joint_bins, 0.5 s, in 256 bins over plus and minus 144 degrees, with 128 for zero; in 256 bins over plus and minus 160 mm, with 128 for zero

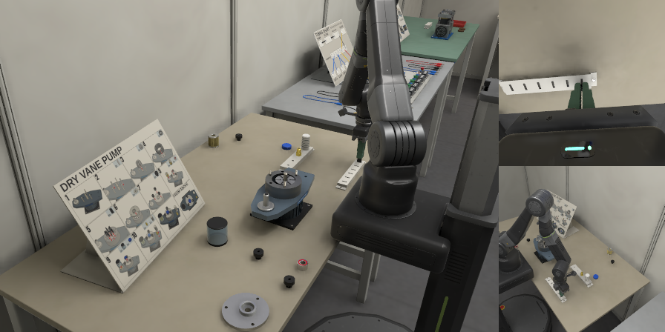R joints 54 47 107 0 26 -54, 238 -360 46, 0 0 -100, 0 -100 0, 3. Torso joints 525. Base. Camera -133 1116 799, 43 -76 -48, -87 -50 1

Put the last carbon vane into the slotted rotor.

121 117 135 128 133 131 0 128 128 128 128
